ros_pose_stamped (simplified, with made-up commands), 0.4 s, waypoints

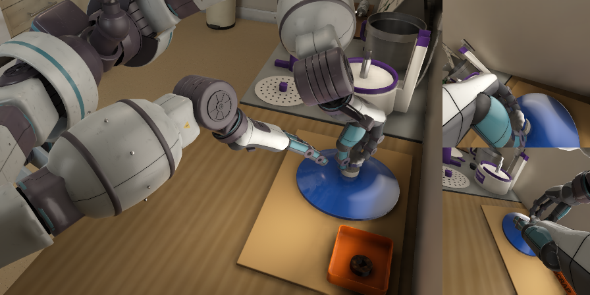R 615 -171 68, 1 0 -100, 76 64 1, 35, tips 73 128 92, 38 177 120, 6 190 126. L 781 -58 86, 0 0 -100, -51 -86 0, 39, tips 21 -29 153, 30 -88 154, 6 -88 154. Base. Camera 785 -792 676, -29 71 -64, 93 38 -1
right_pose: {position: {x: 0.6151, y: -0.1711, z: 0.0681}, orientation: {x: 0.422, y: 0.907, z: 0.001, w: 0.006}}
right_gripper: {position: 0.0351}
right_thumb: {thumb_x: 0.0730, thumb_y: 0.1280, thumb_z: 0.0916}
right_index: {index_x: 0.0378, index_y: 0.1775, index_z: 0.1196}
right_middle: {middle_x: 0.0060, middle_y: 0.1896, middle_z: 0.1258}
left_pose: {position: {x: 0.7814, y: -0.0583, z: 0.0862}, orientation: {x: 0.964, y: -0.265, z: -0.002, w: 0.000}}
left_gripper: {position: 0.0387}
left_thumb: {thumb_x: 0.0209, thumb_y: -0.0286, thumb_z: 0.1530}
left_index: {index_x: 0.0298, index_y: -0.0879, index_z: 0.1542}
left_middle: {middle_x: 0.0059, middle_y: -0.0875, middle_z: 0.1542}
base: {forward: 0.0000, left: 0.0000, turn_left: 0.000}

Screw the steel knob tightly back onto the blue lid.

right_pose: {position: {x: 0.6160, y: -0.1709, z: 0.0675}, orientation: {x: 0.422, y: 0.907, z: 0.000, w: 0.006}}
right_gripper: {position: 0.0350}
right_thumb: {thumb_x: 0.0727, thumb_y: 0.1276, thumb_z: 0.0916}
right_index: {index_x: 0.0371, index_y: 0.1769, index_z: 0.1190}
right_middle: {middle_x: 0.0059, middle_y: 0.1897, middle_z: 0.1256}
left_pose: {position: {x: 0.7805, y: -0.0589, z: 0.0860}, orientation: {x: 0.805, y: -0.593, z: 0.001, w: 0.002}}
left_gripper: {position: 0.0241}
left_thumb: {thumb_x: 0.0234, thumb_y: -0.0550, thumb_z: 0.1461}
left_index: {index_x: 0.0292, index_y: -0.0713, index_z: 0.1503}
left_middle: {middle_x: 0.0066, middle_y: -0.0778, middle_z: 0.1512}
base: {forward: 0.0000, left: -0.0002, turn_left: 0.000}
